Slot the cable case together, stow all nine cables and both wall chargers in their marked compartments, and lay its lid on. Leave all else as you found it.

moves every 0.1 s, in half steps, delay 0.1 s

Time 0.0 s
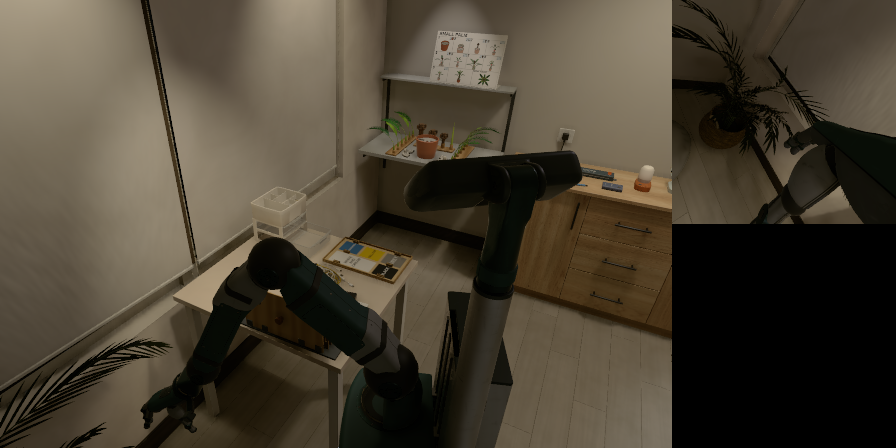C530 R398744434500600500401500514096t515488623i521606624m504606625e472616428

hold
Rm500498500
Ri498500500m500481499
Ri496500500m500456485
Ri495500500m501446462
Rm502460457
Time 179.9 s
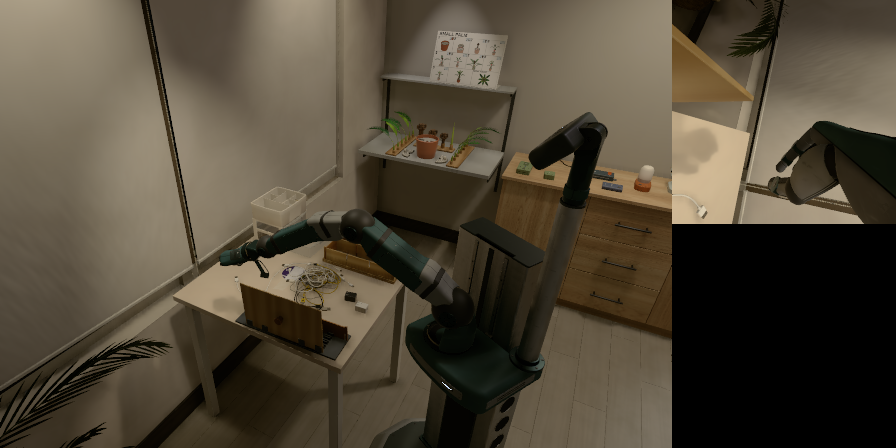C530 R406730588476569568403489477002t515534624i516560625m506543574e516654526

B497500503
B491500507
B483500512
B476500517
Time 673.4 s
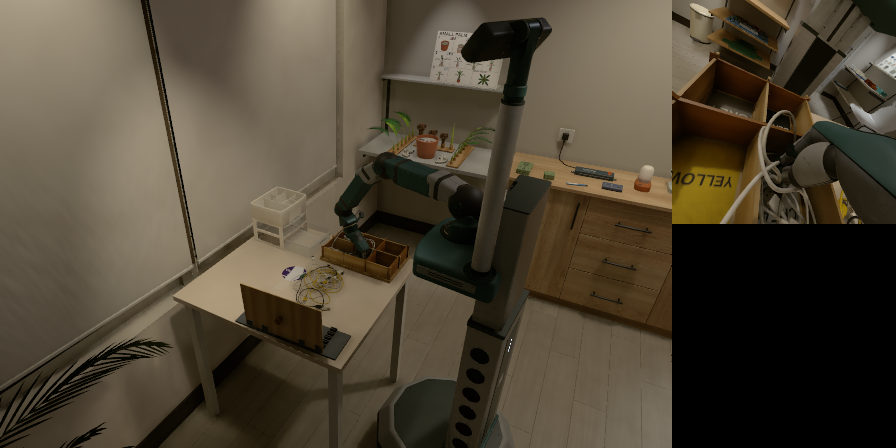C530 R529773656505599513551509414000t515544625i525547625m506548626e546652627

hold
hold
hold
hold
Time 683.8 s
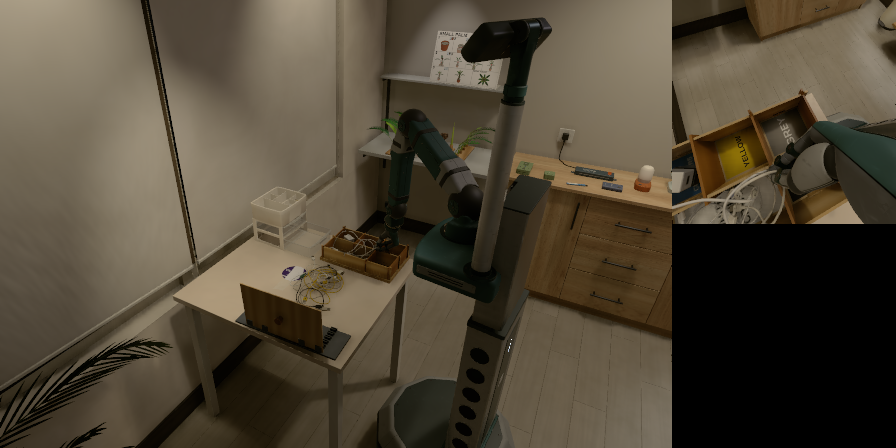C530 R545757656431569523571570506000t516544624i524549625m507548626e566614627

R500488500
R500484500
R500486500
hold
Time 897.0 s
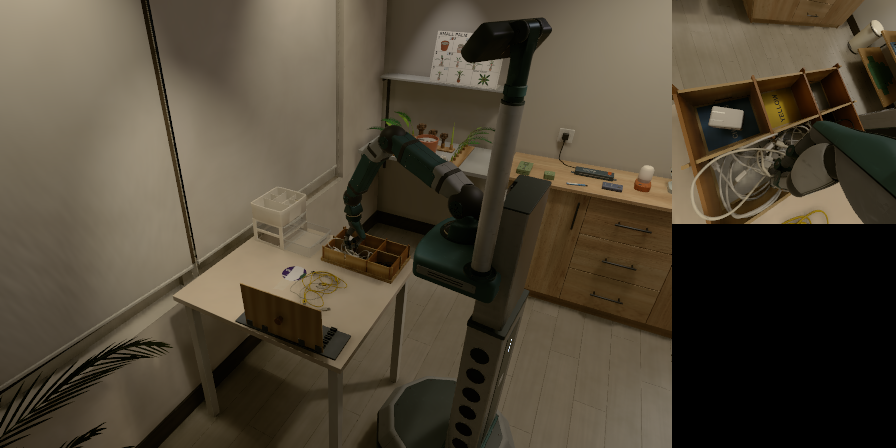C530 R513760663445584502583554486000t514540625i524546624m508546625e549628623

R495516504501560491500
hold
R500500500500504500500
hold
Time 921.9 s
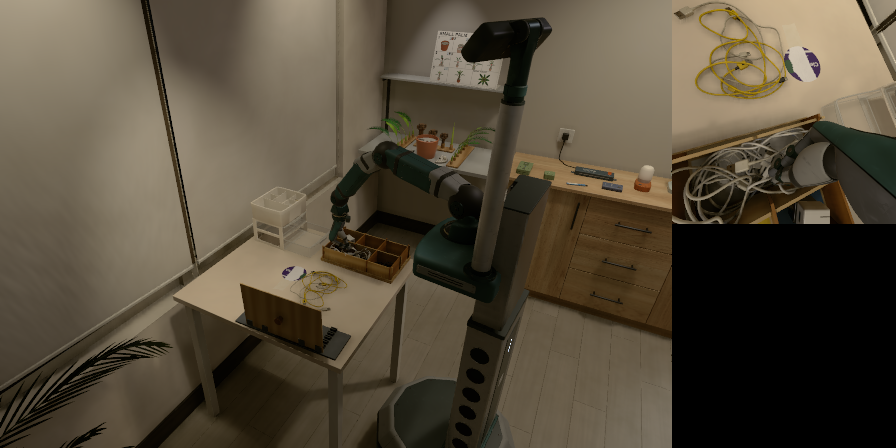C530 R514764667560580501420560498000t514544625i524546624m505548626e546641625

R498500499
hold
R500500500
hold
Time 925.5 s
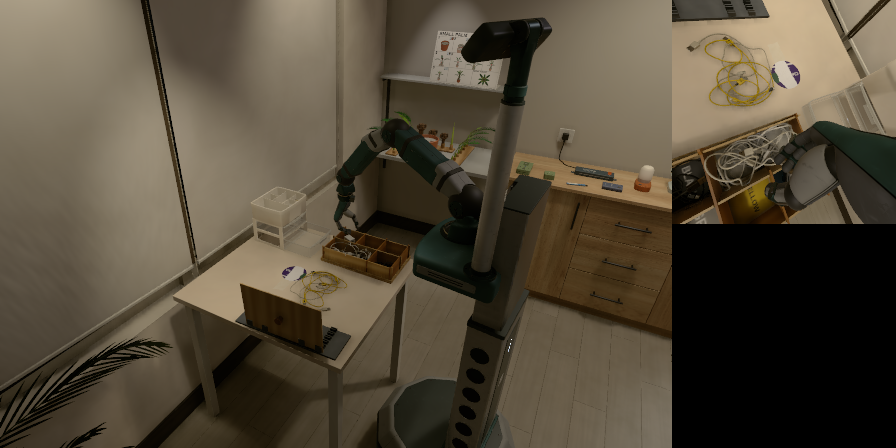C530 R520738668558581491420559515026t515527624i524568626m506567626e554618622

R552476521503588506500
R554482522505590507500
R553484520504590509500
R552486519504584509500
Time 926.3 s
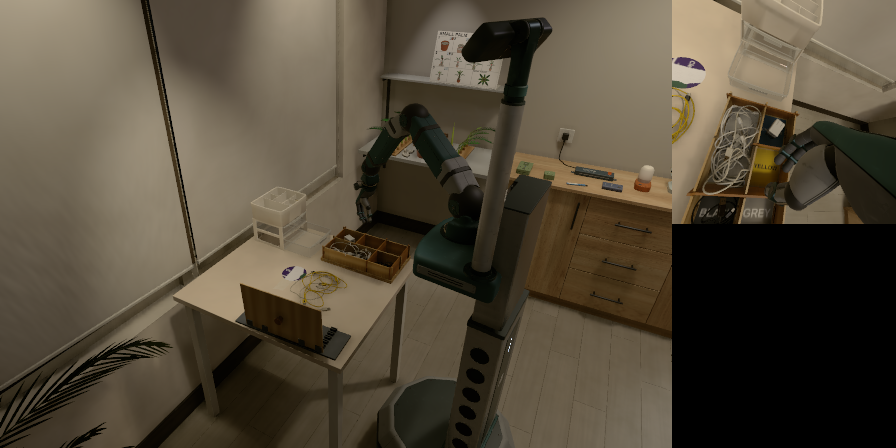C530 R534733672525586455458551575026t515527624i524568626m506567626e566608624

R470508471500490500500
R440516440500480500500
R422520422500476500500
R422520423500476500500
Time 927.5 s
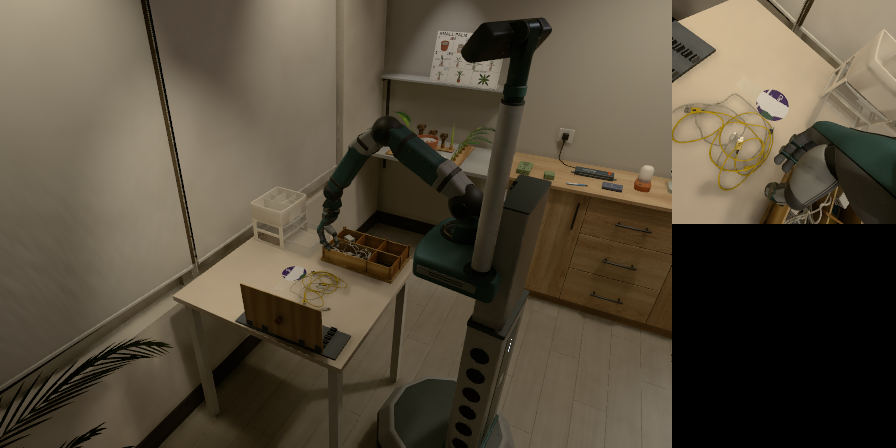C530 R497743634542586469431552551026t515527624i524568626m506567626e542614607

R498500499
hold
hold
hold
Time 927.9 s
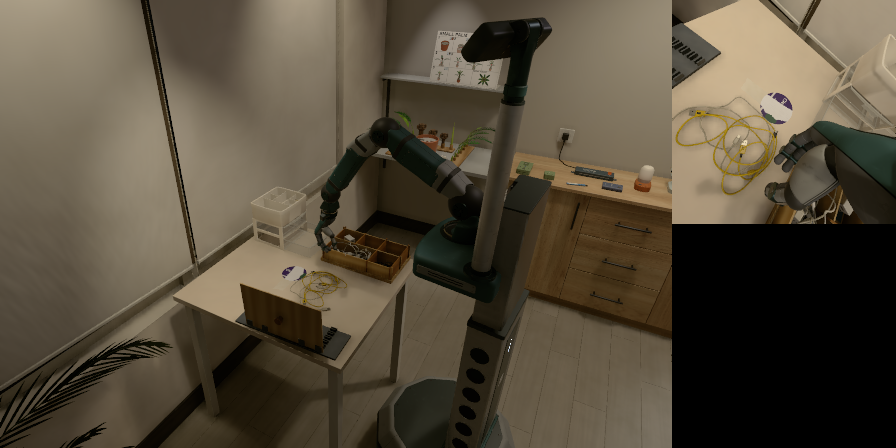C530 R496743634542586470431552550026t515527624i524568626m506567626e541614606

R481524489517480519500t500505500i500494500m500495500
R461550480535462539500
R452564472545452547500t500502500i500497500m500498500
R453566473546456545500t500505499i500497499m500497499
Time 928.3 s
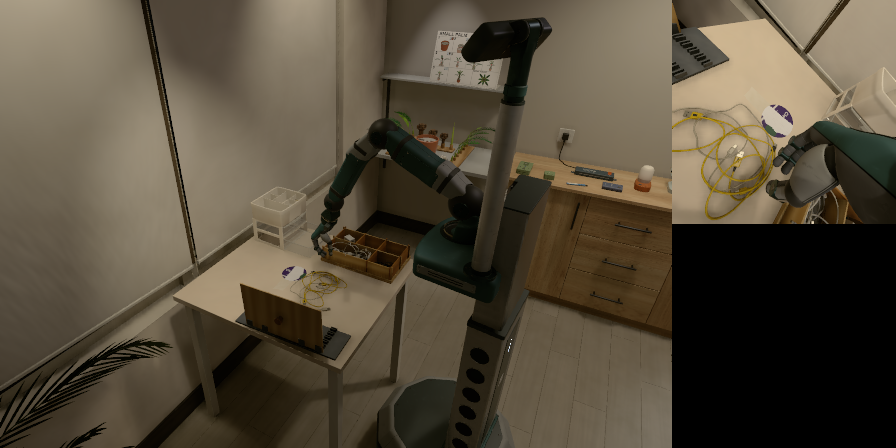C530 R489752631527596494413527541017t516531624i524563626m506563626e538616603

R464566482537466536500t499500500i500499500m500499500
R478564487527478525500t500505499i500496499m500496499
R489562496t501511497i499494499m500494498
R497558501506496506500t500499500i500501500m501500500
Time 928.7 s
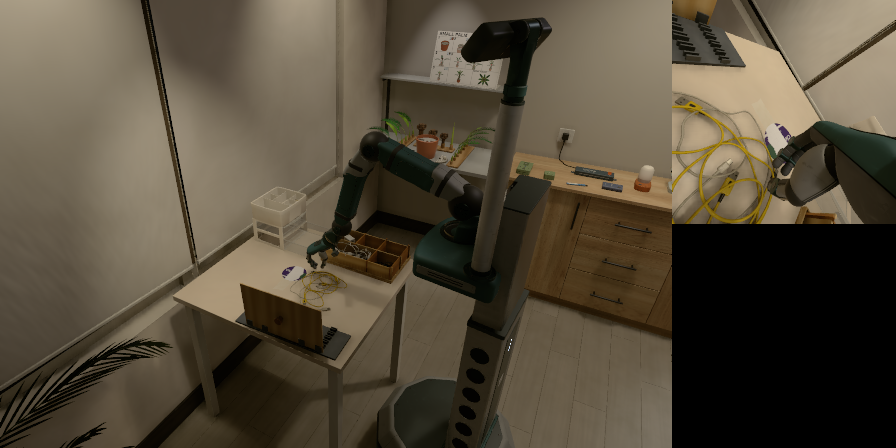C530 R483765630508598517404503528007t516536623i523558625m506559624e532628603

R501536503m500502501
Rt499494502m500503501
hold
R501500498
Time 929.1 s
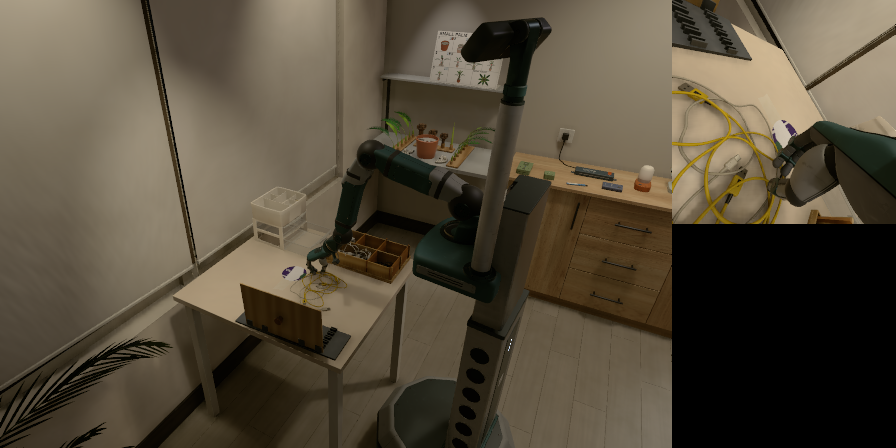C530 R483770630507598518404502527014t515532624i524561625m506561625e531632603

R500504500497504501500
R503516506491516504500
R505530512486526508500
R505534512489522507500
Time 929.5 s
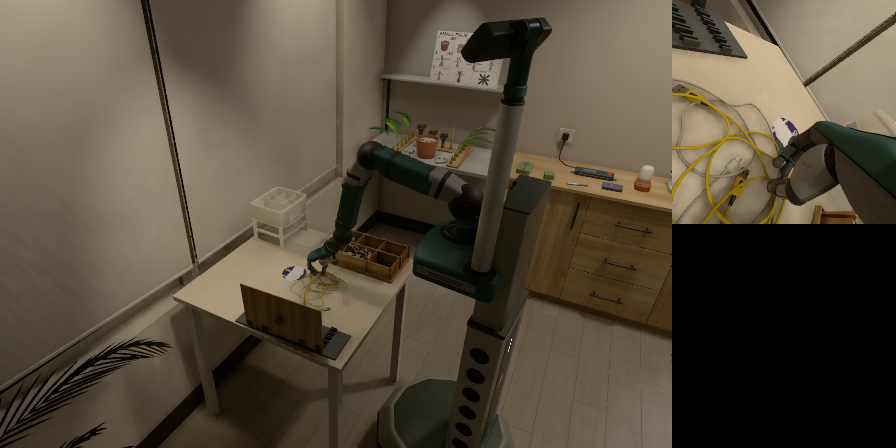C530 R483773631506599511407501537014t515532625i524562625m506561625e530635605

R503532506494512506500
R502518504
R502506501
hold
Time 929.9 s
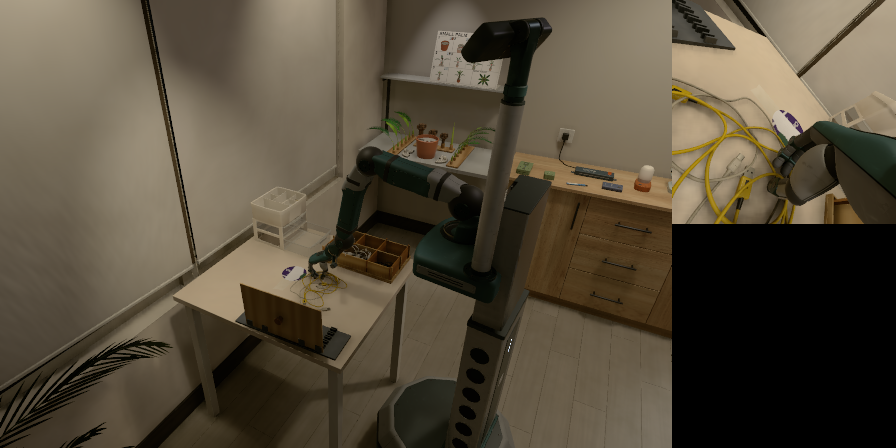C530 R484776632504600509409500542014t515532624i524561625m506561625e530639606

hold
Rt500506500i500496500m500495500
hold
Rt500506500i500496500m500495500
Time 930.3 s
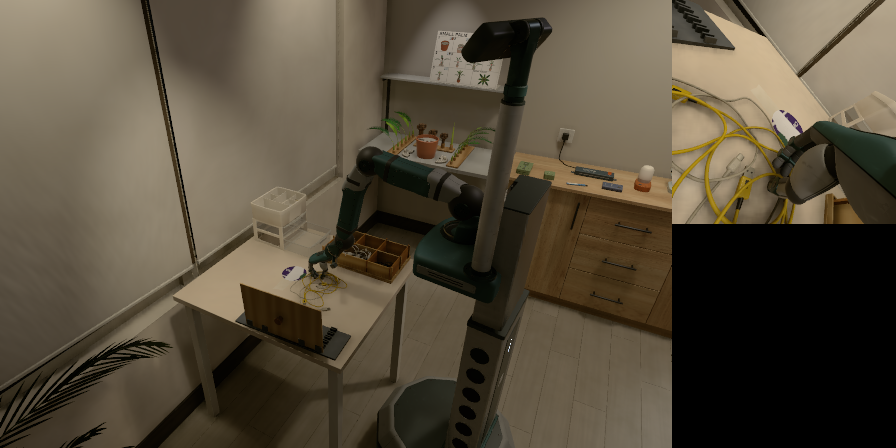C530 R484776632504600509409500542007t515536625i524559625m506558625e530639606

Rt500506500i500496500m500495500
Rt500506499i500496500m500495500
Rt500508499i500495500m500495500
Rt500508499i500495500m500494500
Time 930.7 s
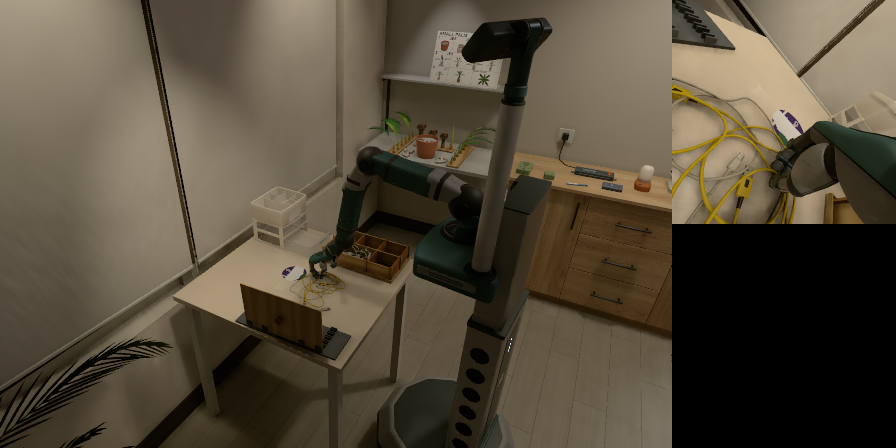C530 R484776632504600509409500542001t514539625i524555625m507553626e530639606

Ri500495500m500494499
Rt501503499i500494499m500494499
Rt501508498i499497499m499495498
Rt501516495i498494497m498492495
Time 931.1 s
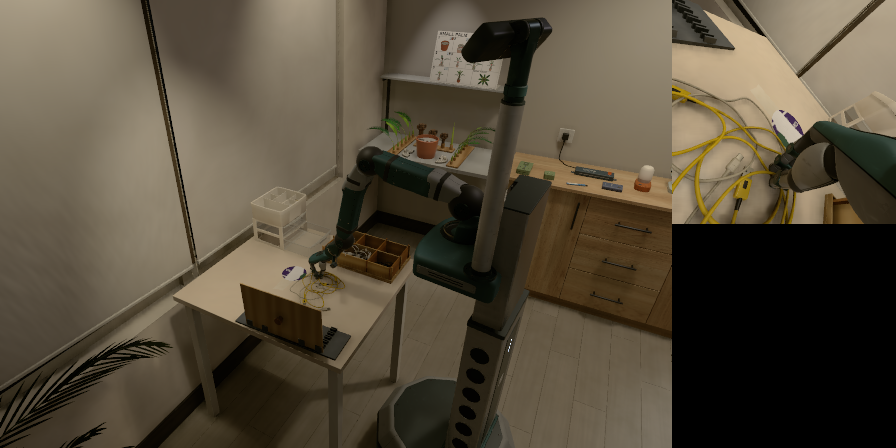C530 R483776632504600509409500542000t515539626i525551626m507551627e530639606

Rt502523492i497492496m498489494
Rt503524491i497490496m499488493
hold
hold
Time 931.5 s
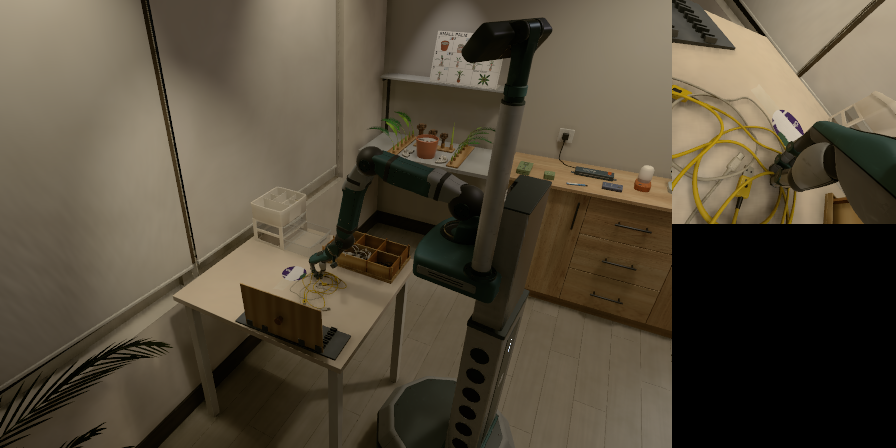C530 R484776632504600509409500542000t515542625i524549625m509550626e530639606

hold
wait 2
R500502500
R500496500
R500488500
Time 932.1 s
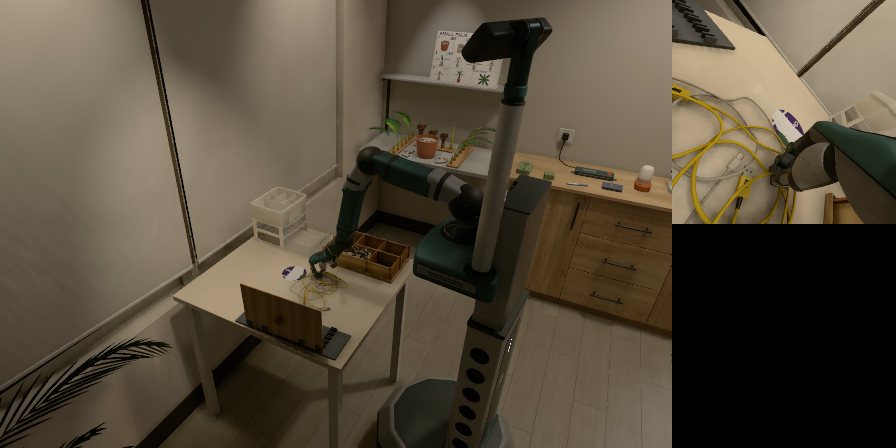C530 R484776632504600509409500542000t515542625i524549625m509550626e530639606

R501478498
R500468500
R500464500
R500470500
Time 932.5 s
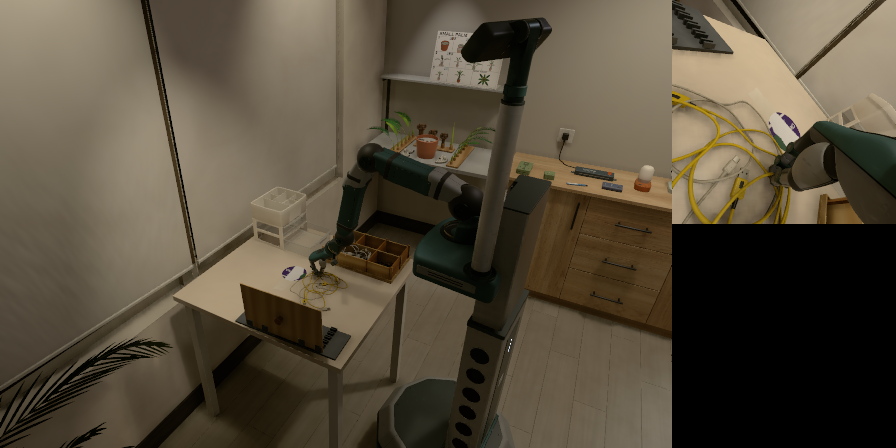C530 R484771632504600509409500542000t515542625i524549625m509550626e531633605

R500484500
hold
hold
R498468499494496487500
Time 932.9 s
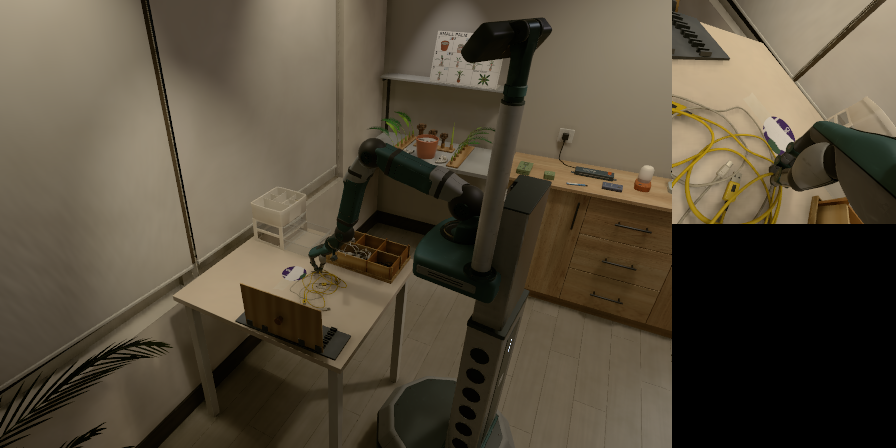C530 R484768632504600509409500542000t515542625i524549625m509550626e532631605

R496436495491492476500
R494416494489488471500
R497416494489486471500
R496412495491484472500
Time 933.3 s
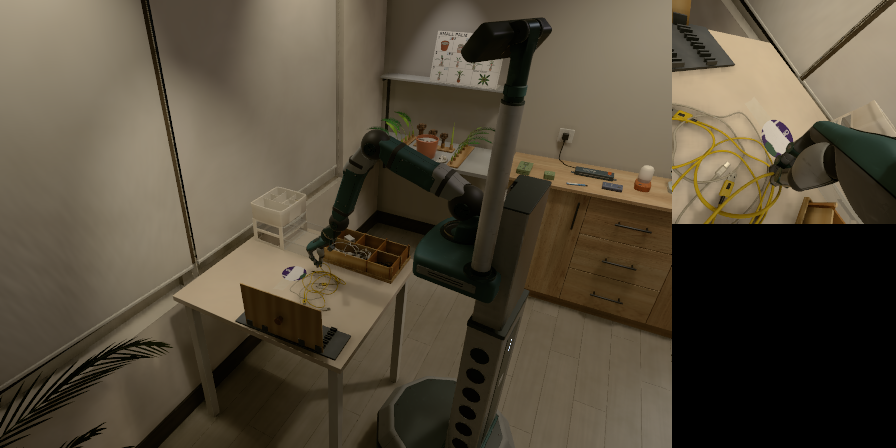C530 R484758631517599504408514537000t515542625i524549625m509550626e534622602

R496410495493484475500
R497408494494480478500
R500408493497478482500
R500406493497476485500
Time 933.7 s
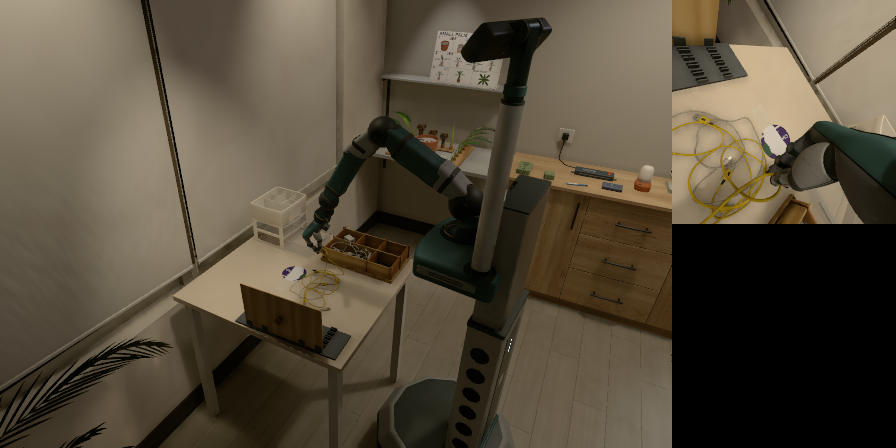C530 R484738629534594503408533522000t515542625i524549625m509550626e540607597

R500404493499476486500
R500404493499476486500
R500404493498476487500
R500404493498476487500
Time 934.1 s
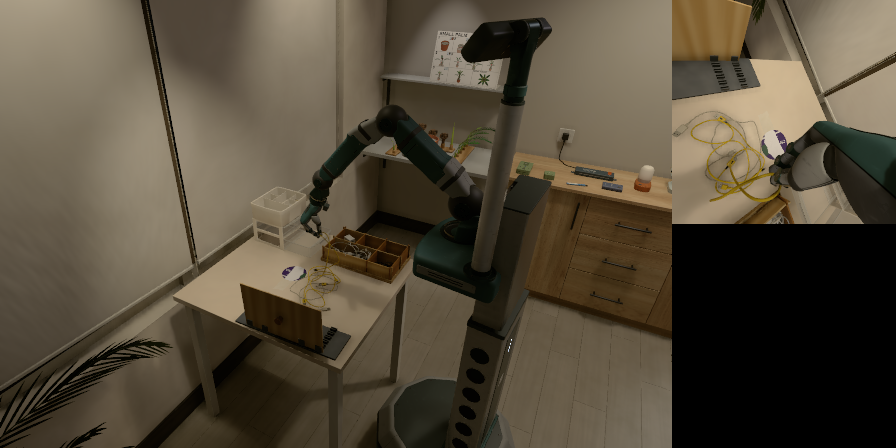C530 R484721628541591509409540509000t515542625i524549625m509550626e545600593

R500404493498474487500
R502406492498474487500
R502406492498474487500
R500406493498476487500
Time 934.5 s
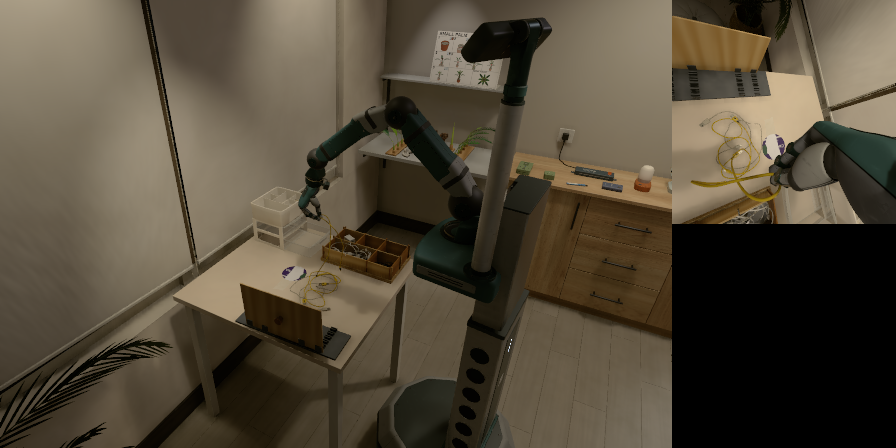C530 R485699627547587517413549490000t515542625i524549625m509550626e552591588

R500406493497476489500
R501406494497474489500
R501412494497476489500
R500442496498486492500
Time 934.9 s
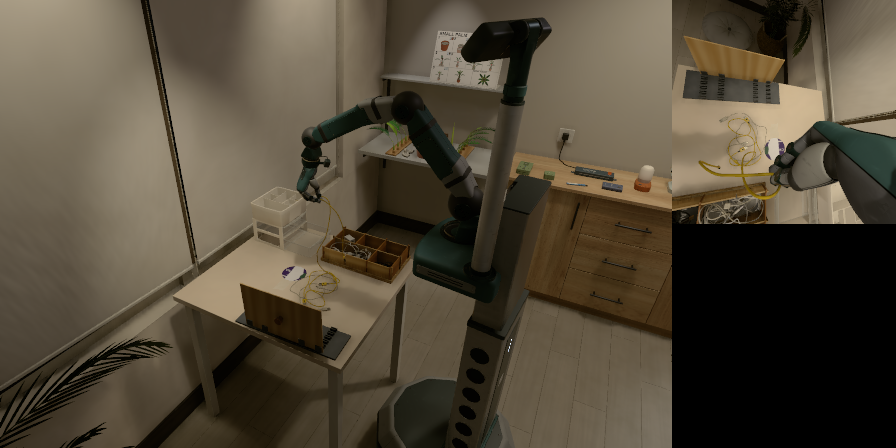C530 R485682625549584524419554476000t515542625i524549625m508550626e554588586

hold
hold
hold
R502500501500500500500
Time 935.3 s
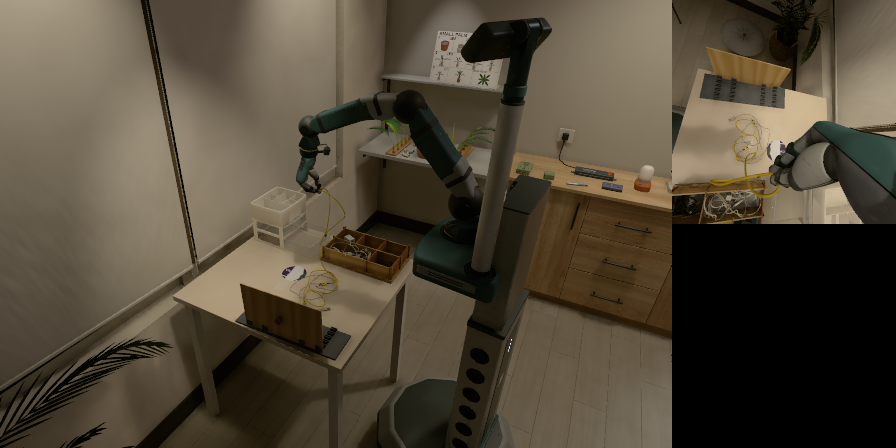C530 R485674625550582526423556471000t515542625i524549625m508550626e555588585

hold
R500500500
hold
hold
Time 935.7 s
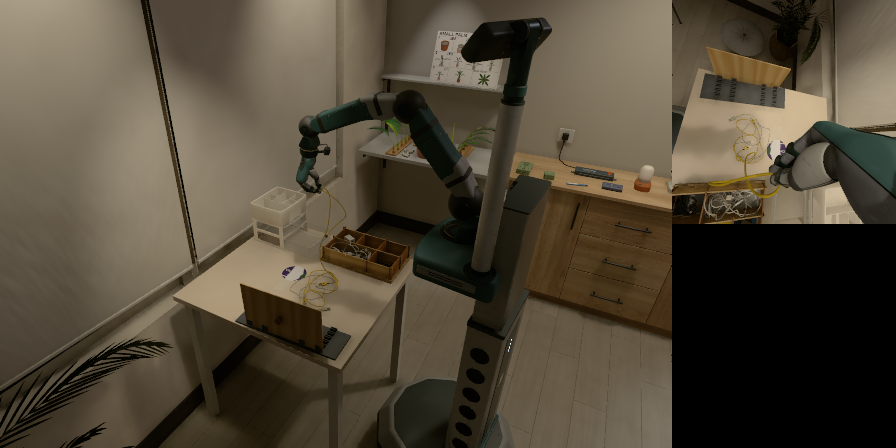C530 R485674625550582526423556471000t515542625i524549625m508550626e555588585

hold
hold
hold
hold
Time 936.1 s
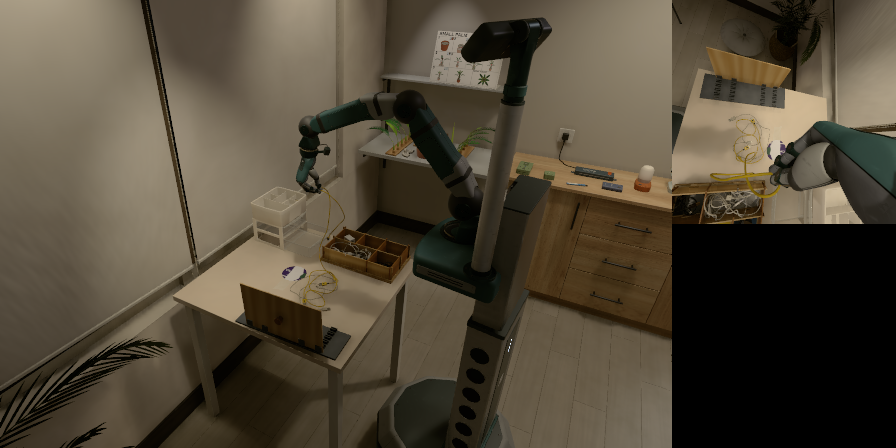C530 R485674625550582526423556471000t515542625i524549625m508550626e555588585

hold
hold
hold
hold
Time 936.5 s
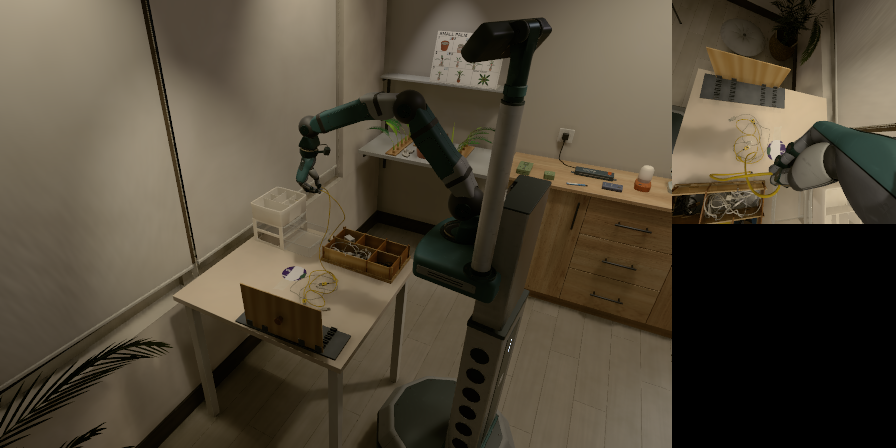C530 R485674625550582526423556471000t515542625i524549625m508550626e555588585

hold
hold
hold
R510470503501470498500
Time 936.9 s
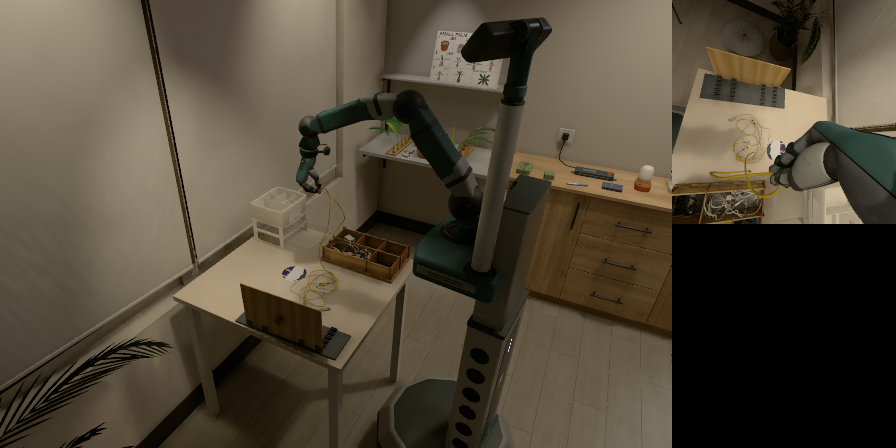C530 R485674625550582526423556471000t515542625i524549625m508550626e555588585

R518442506502440497500
R524426507504428498500
R524426507502428497500
R522426510503428495500
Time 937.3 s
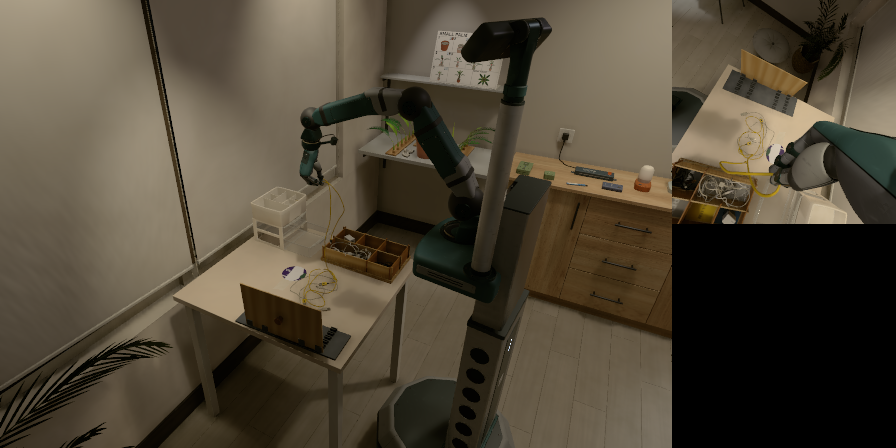C530 R487665626540581543437558448000t515543625i524549625m508550626e559584583

R523428511503428495500
R525428512502430497500
R525426512502432497500
R524428514502434497500
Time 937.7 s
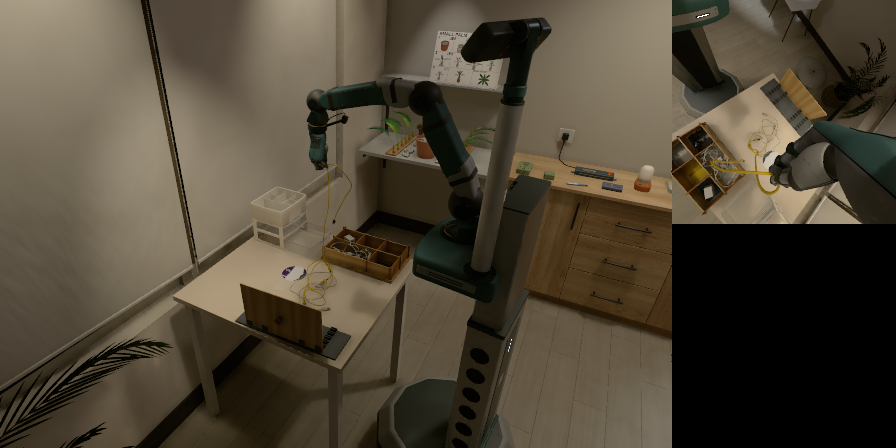C530 R492648629512579560477561424000t515543625i524549625m508550626e568579579

R522430513502436497500
R522432513500440496500
R522434513500446496500
R520438514501454498500
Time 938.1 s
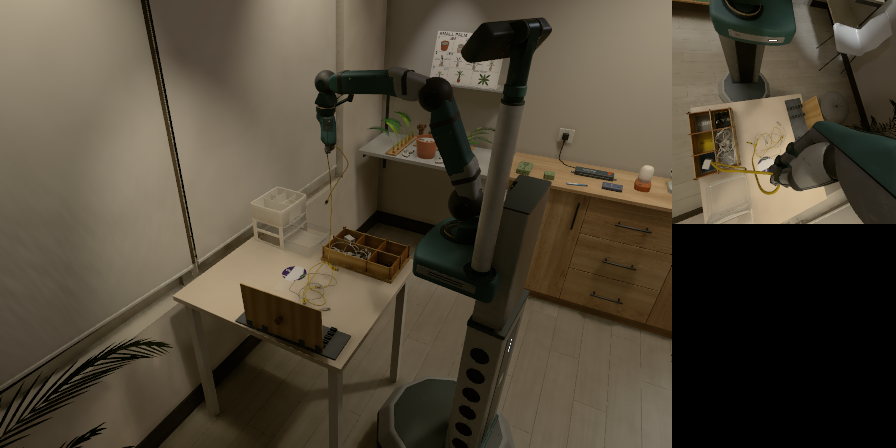C530 R495633632486578561513562423000t515543625i524549625m508550626e573577578

R517438515501458498500
R518442513501462498500m497490495
R518444513501466498500
R516446512501470498500
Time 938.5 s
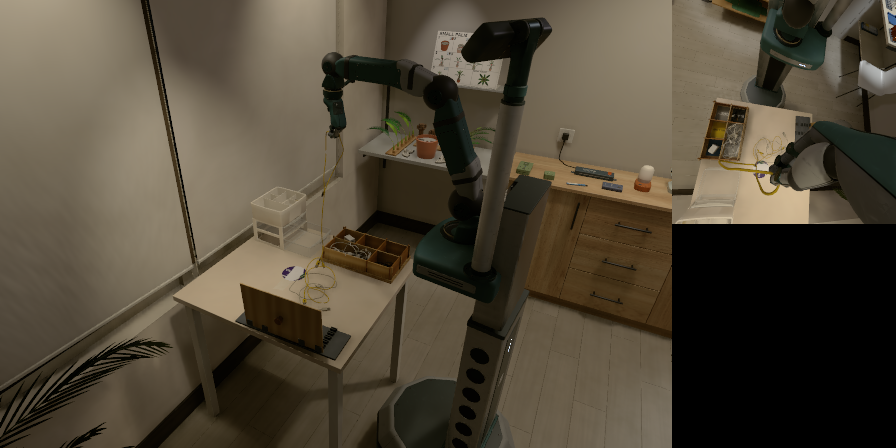C530 R499621634470578555536562430000t515543625i524549625m508549626e576576578

R515444514500472500500
R515446514500474500500
R514450513500476500500
R509468508500484500500
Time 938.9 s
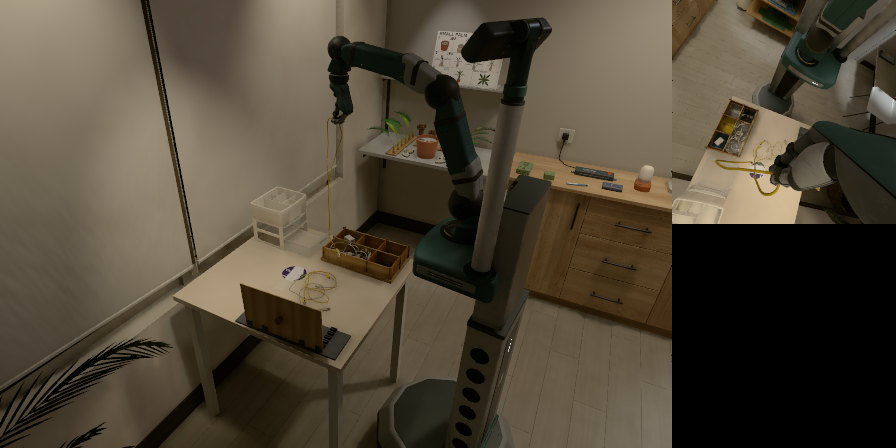C530 R501610637460578548549562439000t515543625i524549625m507549626e576576579

hold
hold
hold
R500500500
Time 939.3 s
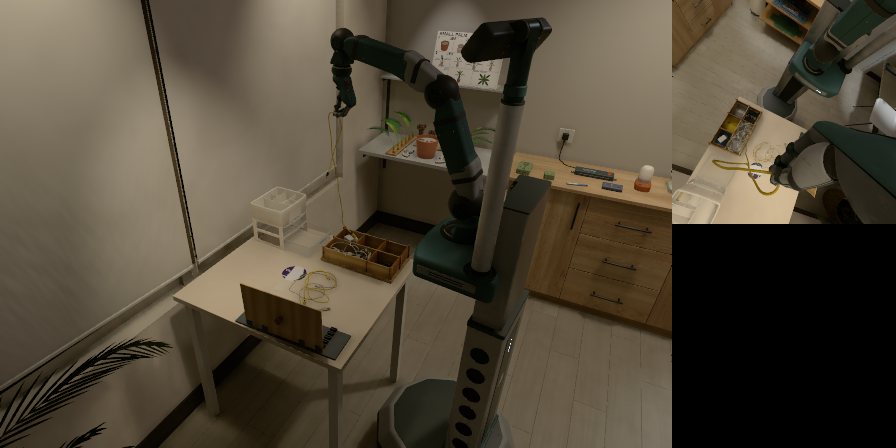C530 R502607637458578546552563442000t515543625i524549625m507549626e576576579

hold
hold
hold
hold
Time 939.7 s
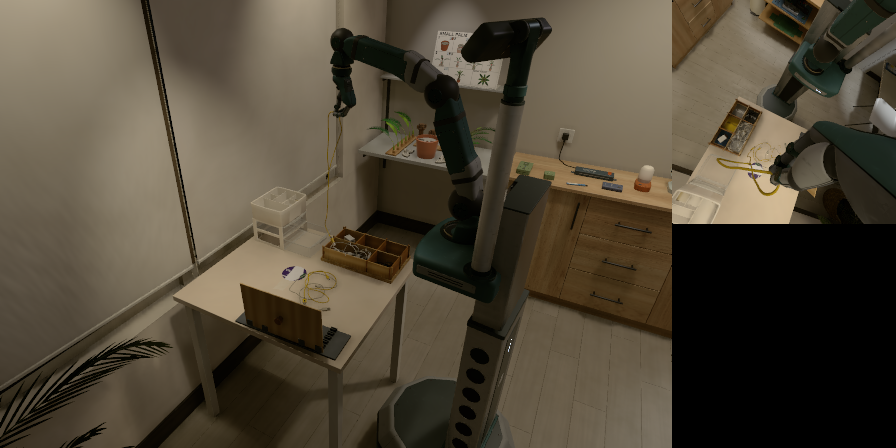C530 R502607637458578546552563442000t515543625i524549625m507549626e576576579

hold
hold
hold
hold
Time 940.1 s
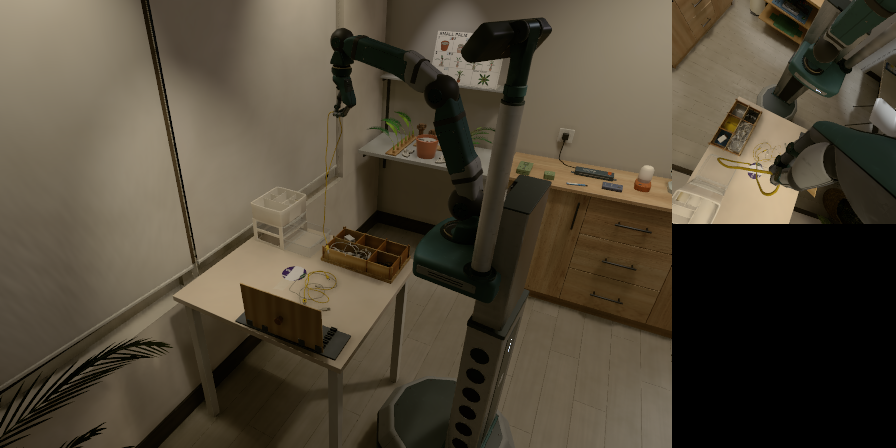C530 R502607637458578546552563442000t515543625i524549625m507549626e576576579

hold
hold
hold
hold
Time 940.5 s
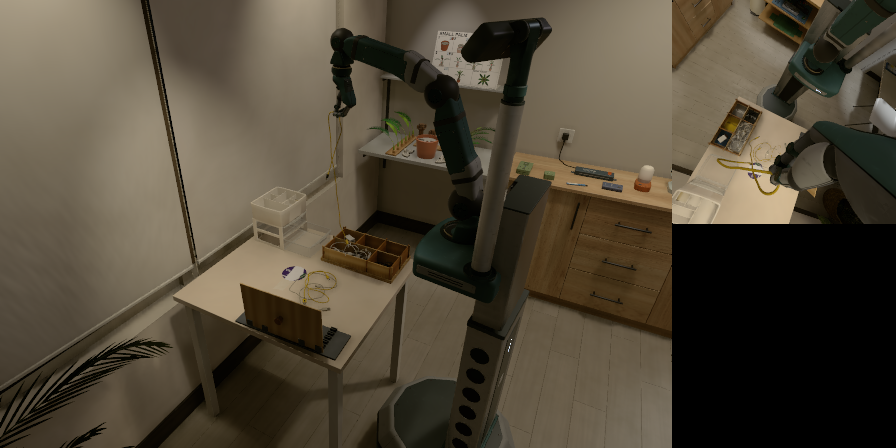C530 R502607637458578546552563442000t515543625i524549625m507549626e576576579

hold
hold
hold
R521504519500506500500
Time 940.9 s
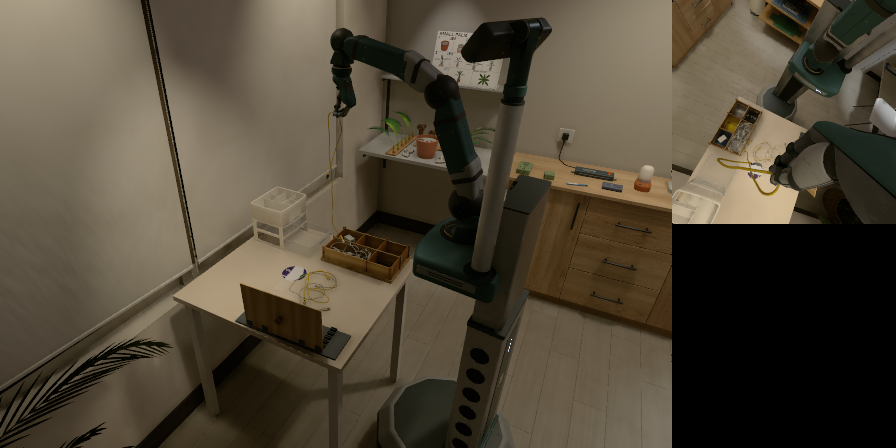C530 R502607637458578546552563442000t515543625i524549625m507549626e576576579

R543508541500514500500
R556510551500516500500
R556510551500518500500
R552510549500518500500
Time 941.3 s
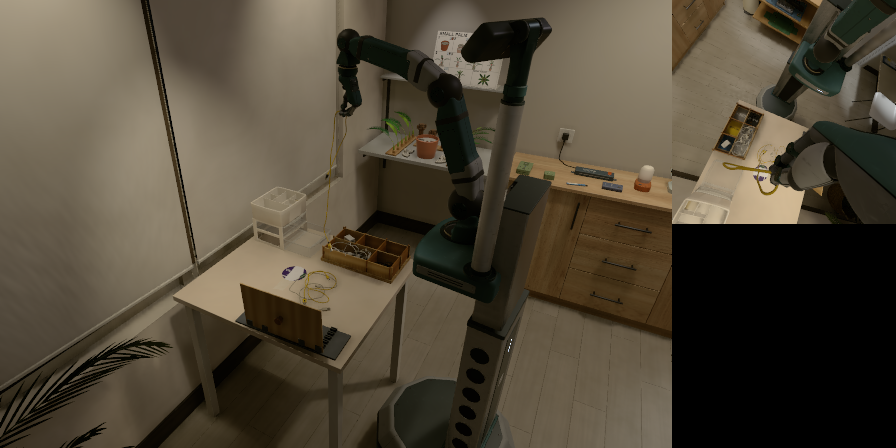C530 R509608644461578549548563438000t515543625i524549625m507549626e579575580

R552510549500518500500
R553510552500518500500
R556510551500518500500
R554510550500518500500
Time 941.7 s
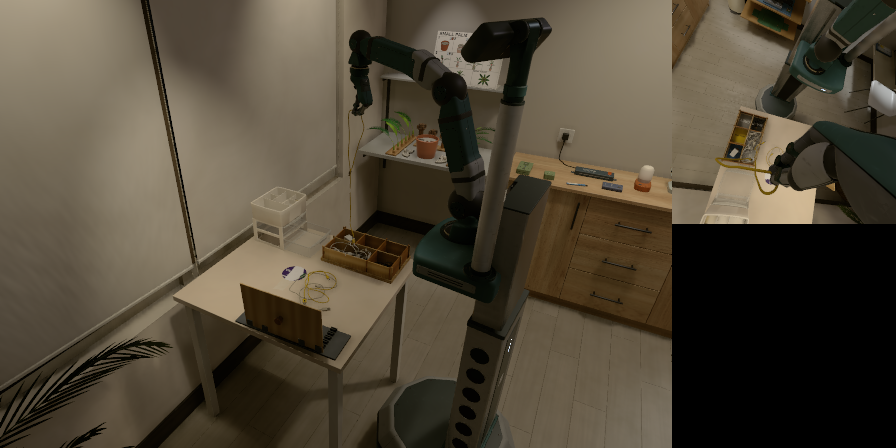C530 R520610654468578554539563433000t515543625i524549625m507549626e582575582

R554510550500518500500
R553510552500518500500
R553510552500516500500
R549510547500516500500
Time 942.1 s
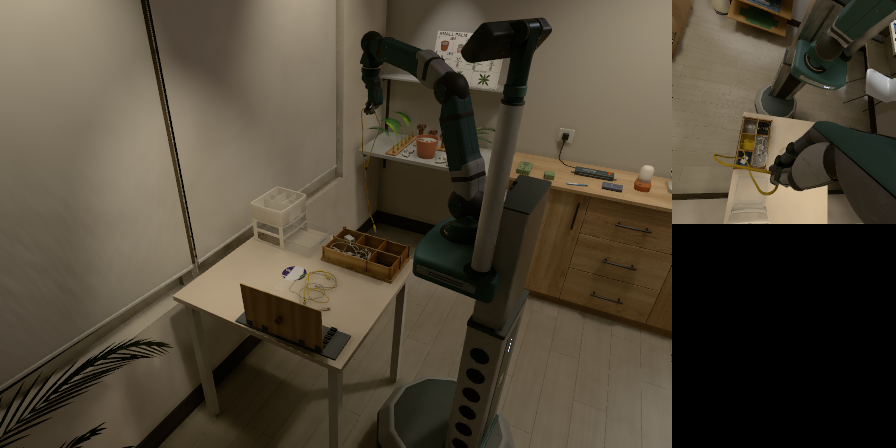C530 R532613665475578557531562428000t515543625i524549625m507549626e584575585

R542510539500514500500
R526506522
R511502509
hold
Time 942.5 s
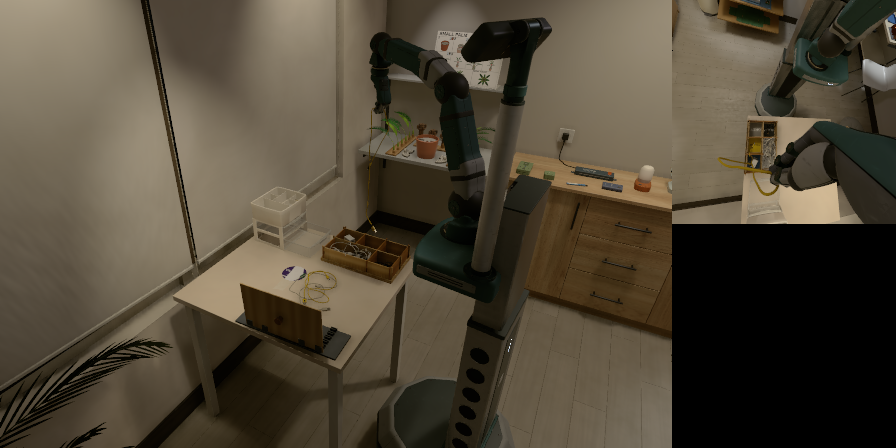C530 R540614673480578559524562426000t515543625i524549625m507549626e585576588

hold
hold
hold
hold
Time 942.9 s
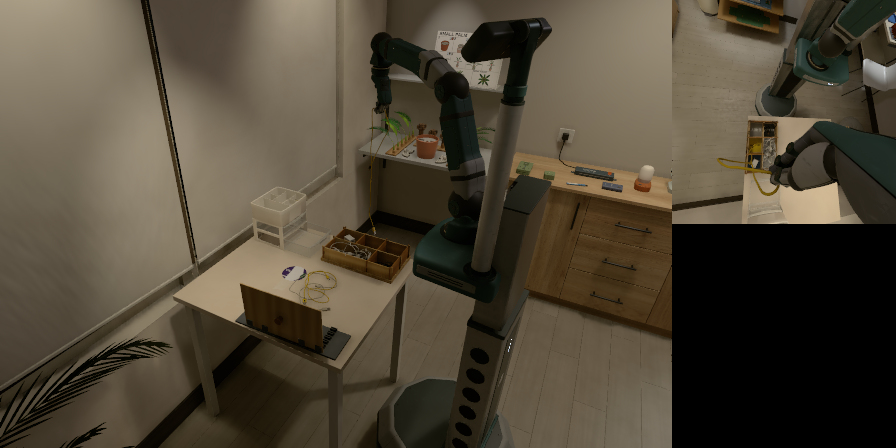C530 R540614673480578559524562426000t515543625i524549625m507549626e585576588

hold
hold
hold
hold
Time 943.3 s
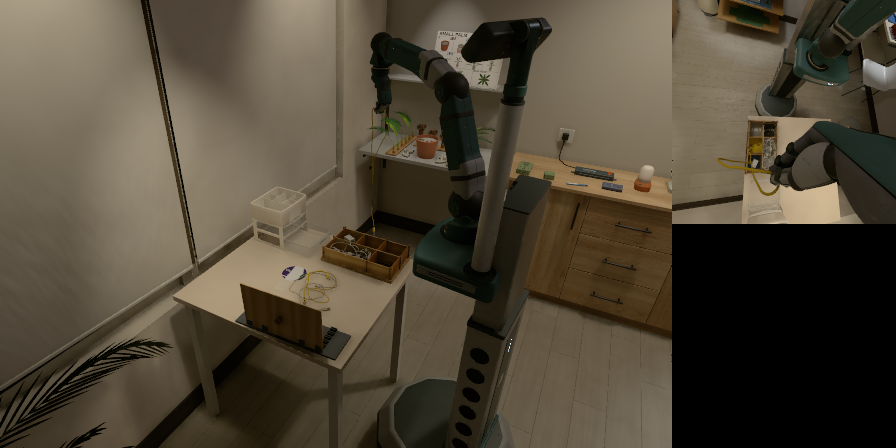C530 R540614673480578559524562426000t515543625i524549625m507549626e585576588

hold
hold
hold
hold
